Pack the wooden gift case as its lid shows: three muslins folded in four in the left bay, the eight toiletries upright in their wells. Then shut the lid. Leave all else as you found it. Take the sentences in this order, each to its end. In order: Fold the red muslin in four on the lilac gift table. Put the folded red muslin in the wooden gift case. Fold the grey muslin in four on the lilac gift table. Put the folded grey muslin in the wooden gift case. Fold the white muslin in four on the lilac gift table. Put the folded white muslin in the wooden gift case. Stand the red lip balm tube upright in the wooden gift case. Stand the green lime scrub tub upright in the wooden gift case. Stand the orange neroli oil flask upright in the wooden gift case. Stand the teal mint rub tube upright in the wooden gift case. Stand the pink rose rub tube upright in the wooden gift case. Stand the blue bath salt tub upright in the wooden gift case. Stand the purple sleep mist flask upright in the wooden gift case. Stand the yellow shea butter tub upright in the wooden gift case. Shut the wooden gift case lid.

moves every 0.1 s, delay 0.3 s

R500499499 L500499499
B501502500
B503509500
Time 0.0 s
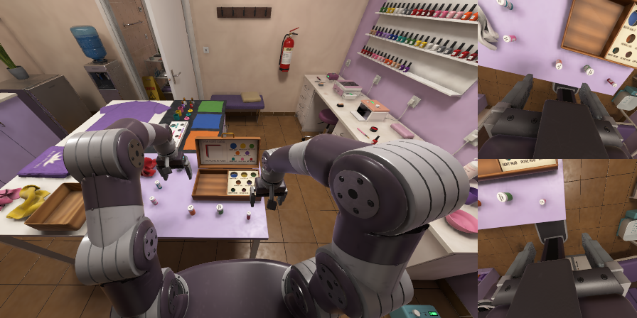C545 R524637327500600499600500507094e540536277 L432638360500600500600500506094e443547300

B505518500
B507527500
B510535500
B512543499
B514550499
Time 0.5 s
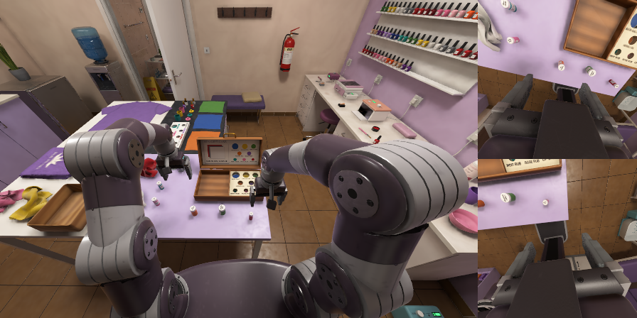C545 R523637327499600499600501507094e539536277 L432637360499600500600500507094e441547300

B515555499
B517559500
B518562500
B518565499
B518566499
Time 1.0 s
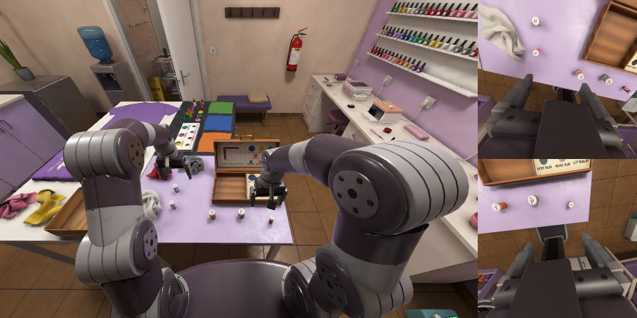C545 R524637327500600499600500507094e540536277 L432637360500600500600500507094e442547300

B518565500
B518564500
B517561499
B516557499
B515551500
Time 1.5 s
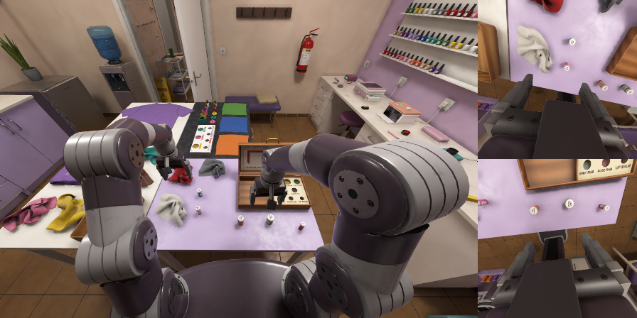C545 R524637327500600499600500507094e541536277 L432638360500600500600500507094e443547300

B513545500
B511539499
B509531499
B506522500
B504513500
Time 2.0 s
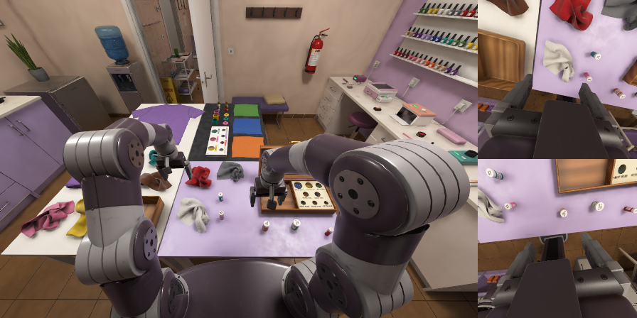C545 R525637327500600499600500507094e541536276 L433638360500600500600500507094e444547299

hold
hold
hold
hold
hold
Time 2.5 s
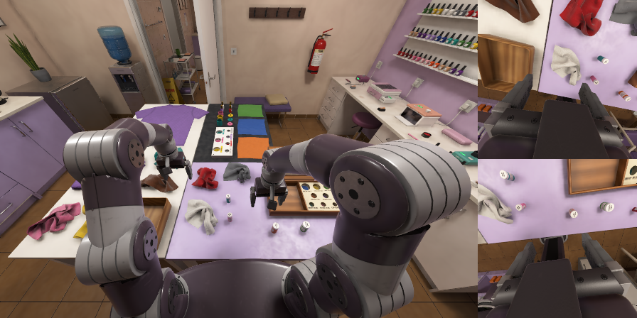C545 R525637327500600499600500507094e541536276 L433637360500600500600500506094e444547299

R496501502501498499500 L498501500501502500500
R495503504501495499497 L499503502502505501497
R491505508502492499500 L499506504503509503500
R487507513503489498496 L499508505503512504497
R485509514503487497500 L498510505504514504500
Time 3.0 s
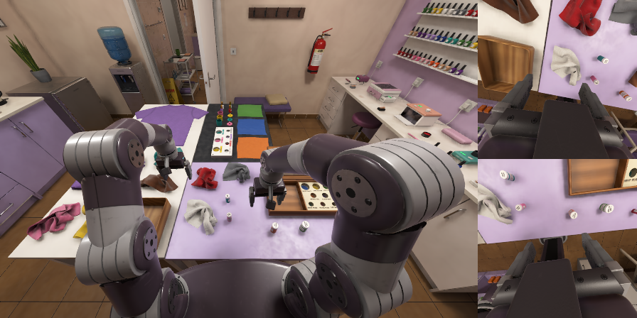C545 R523638328501600500599499510092e540536278 L432638361499600502600501503091e443547300

R484509515504486498500 L497511506505515504500
R484509515504486498500 L496510506505515504500
R484509515504486498495 L497509506505515504495
R484509515504486497500 L498510506505515505500
R484509515504486497500 L498510506505515505497
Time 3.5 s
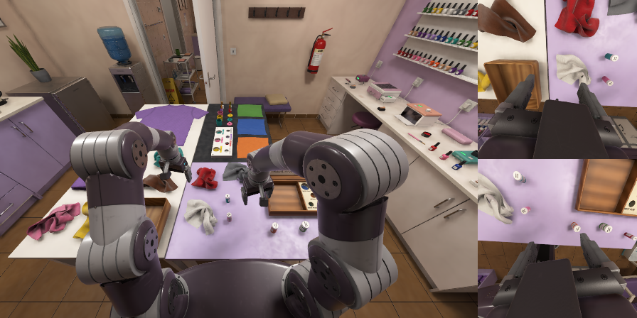C545 R515642336505600506594493534088e534539286 L431644364493599510597509477088e444549301

R484510515504486498500 L498510506505515504500
R484509515504487498495 L498510507504515504500
R484509515503487498500 L498510507504514504500
R484509515503486498500 L498510506505514504495
R484509515504486497500 L498509506505515504500
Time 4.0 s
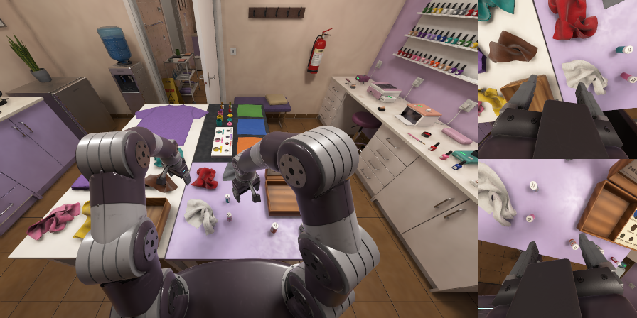C545 R506648345508599515581485556078e527543294 L429650369490597521585520451080e444551303

R484509514504486497495 L498509507505515505500
R484509515504486498500 L498510507505515505500
R484509515504486498497 L498509506505515504495
R484509515504486498500 L499509506505514504500
R484509515504486498500 L499510506505514504500
